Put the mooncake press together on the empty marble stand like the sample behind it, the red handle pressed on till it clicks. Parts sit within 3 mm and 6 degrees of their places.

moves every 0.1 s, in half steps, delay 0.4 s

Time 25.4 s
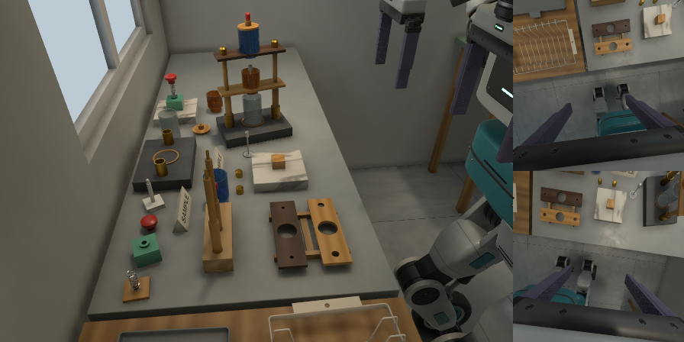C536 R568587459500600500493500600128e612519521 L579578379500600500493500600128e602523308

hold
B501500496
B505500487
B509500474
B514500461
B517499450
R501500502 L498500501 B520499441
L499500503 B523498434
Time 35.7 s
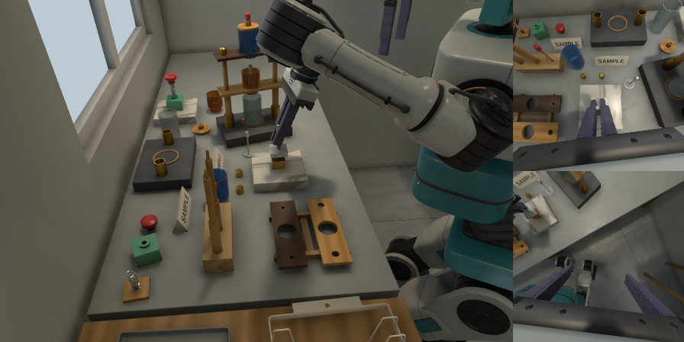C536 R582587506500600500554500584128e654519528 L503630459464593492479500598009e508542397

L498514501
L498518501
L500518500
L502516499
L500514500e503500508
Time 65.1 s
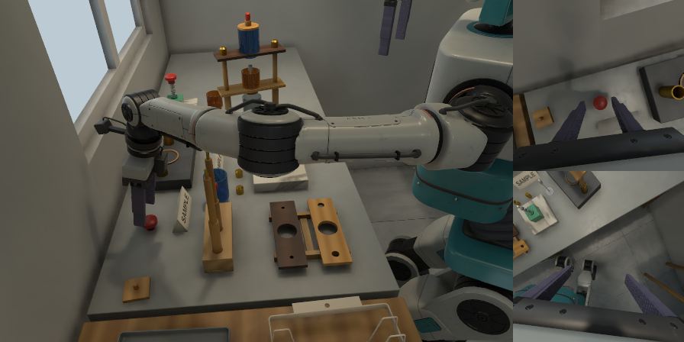C536 R582587506500600500554500584128e654519529 L427644410480598501505500600062e498568362

L501534502
L500522500
L500510500
L500504500
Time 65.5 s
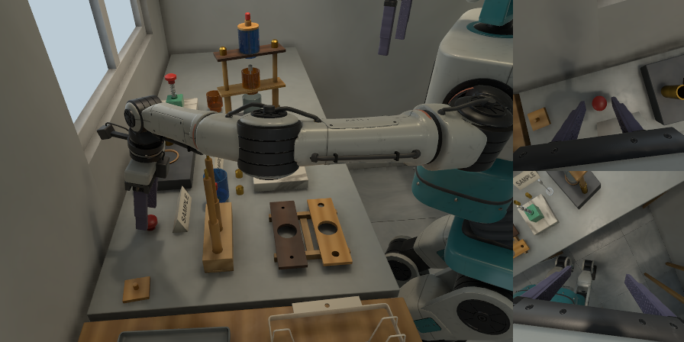C536 R582587506501600500554500584128e654519529 L428648411480598501505500600062e498569363

hold
L500500500500500500466
hold
hold
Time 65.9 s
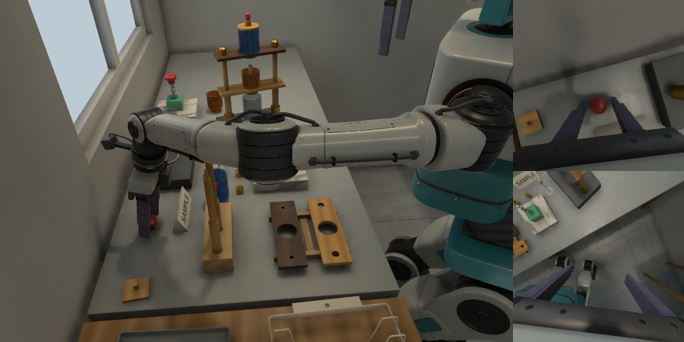C536 R582587506501600500554500584128e654519529 L428654411479598501505500600062e498572364

hold
hold
hold
hold
hold
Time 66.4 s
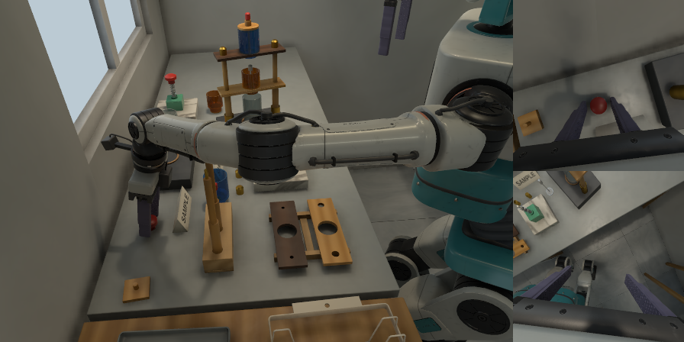C536 R582587506501600500554500584128e654519529 L428654411479598501505500600045e498572364

L501480502500502500500
L505458508
L525442529500506500500e506464494
L546434549500510500500
L559438562500510500500
L568446566499508498500
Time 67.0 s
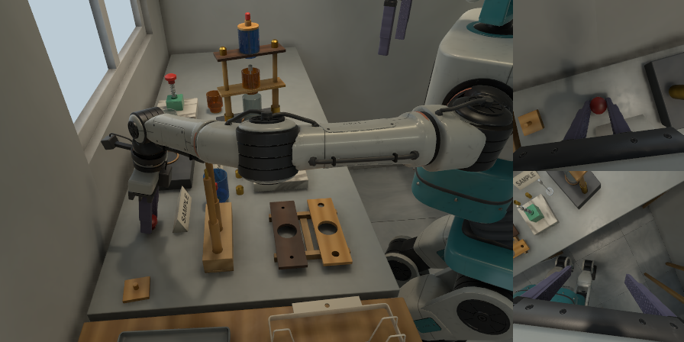C536 R582587506501600500554500584128e654519529 L428654411480598501505500600037e498571363

L574452567499508498500
L578456566502508499500
L581460564502508499500
L584462561499508498500e504470521
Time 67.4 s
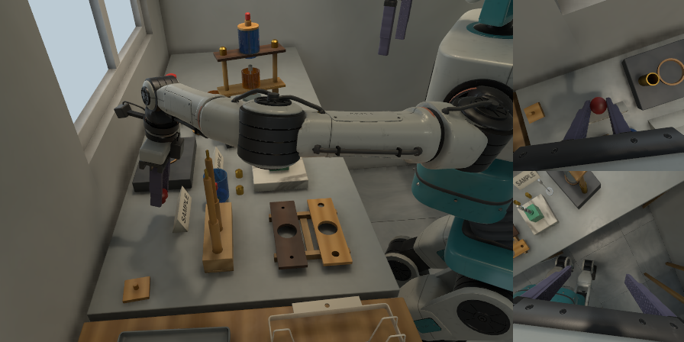C536 R582587506501600500554500584128e654519528 L437639421479598502511500599037e499563362

L585464559499508498500e504468526
L588466556501508497500e504474526
L591470553502508499500e506474525
L593472550500508500500
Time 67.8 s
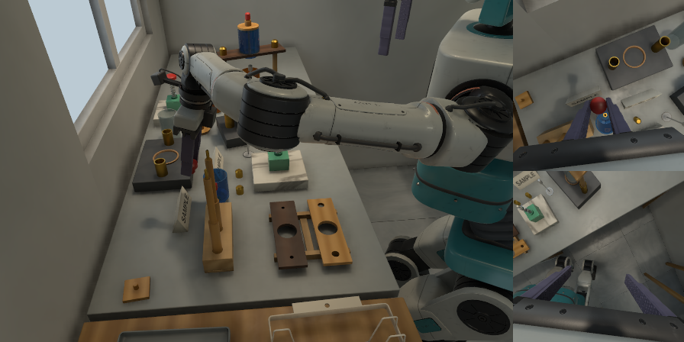C536 R582587506501600500554500584128e654519528 L454629435479598504517500599037e500558365

L597474547499508498500
L597476545501508497500
L592482536501510497500
L583488530500510500500
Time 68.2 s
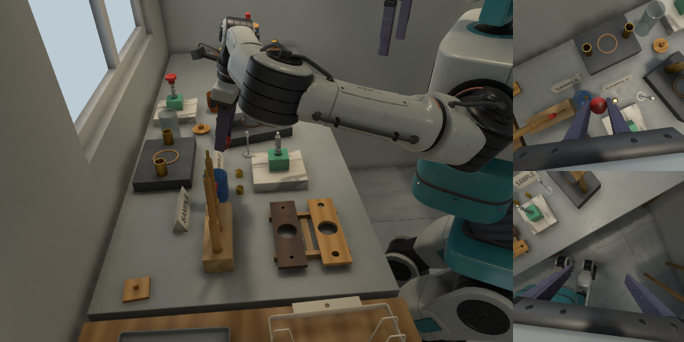C536 R582587506501600500554500584128e654519529 L473622447479598505523500597037e501551370

L561498521500508500500
L538506511501508497500
L518508505501506497500
hold
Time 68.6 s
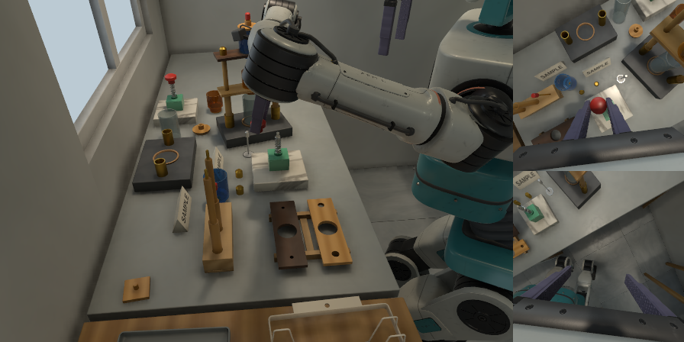C536 R582587506501600500554500584128e654519528 L495616457480598506530500596037e503546378

hold
hold
hold
L500506500
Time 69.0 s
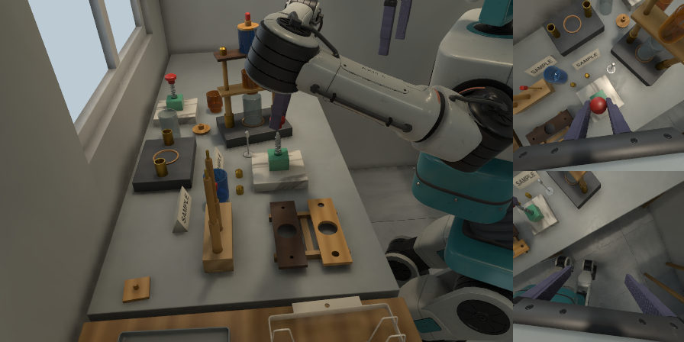C536 R582587506501600500554500584128e654519528 L504617459481598507535500594037e503545381

L501514502e502498506
L501520502
L500520500
L500522500
L500520500
